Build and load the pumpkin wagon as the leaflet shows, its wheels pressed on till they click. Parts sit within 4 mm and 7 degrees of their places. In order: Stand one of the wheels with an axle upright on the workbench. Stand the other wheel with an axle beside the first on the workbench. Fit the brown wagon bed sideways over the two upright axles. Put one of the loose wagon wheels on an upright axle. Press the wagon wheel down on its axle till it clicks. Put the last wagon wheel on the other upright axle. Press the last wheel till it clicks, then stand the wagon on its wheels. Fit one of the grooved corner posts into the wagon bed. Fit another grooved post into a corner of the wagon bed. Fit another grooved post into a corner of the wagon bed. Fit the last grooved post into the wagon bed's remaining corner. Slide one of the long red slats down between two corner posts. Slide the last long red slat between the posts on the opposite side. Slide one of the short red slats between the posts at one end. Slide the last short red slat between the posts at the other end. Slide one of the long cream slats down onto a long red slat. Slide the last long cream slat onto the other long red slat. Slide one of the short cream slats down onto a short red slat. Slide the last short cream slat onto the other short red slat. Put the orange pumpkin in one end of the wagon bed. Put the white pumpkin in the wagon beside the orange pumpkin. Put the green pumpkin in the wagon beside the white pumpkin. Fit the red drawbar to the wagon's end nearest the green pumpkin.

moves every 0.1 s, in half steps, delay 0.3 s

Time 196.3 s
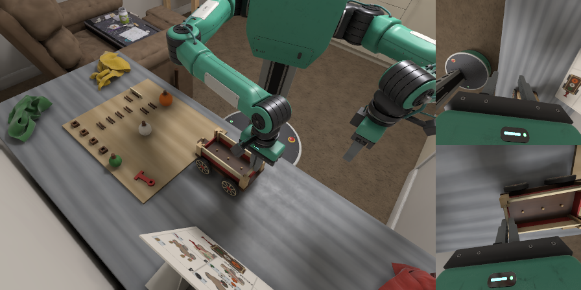C551 R534656354500600501425500566004e480603430 L595627349499600500433500425046e676593388

hold
hold
R499498503500500500510
hold
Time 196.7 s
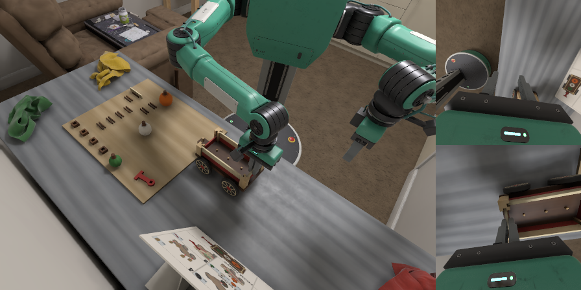C551 R534660355500600501425500566004e480605430 L595627349499600500433500425046e676593388

hold
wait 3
R496470505500502500500
R487446513500506500506
R460452541498516501500
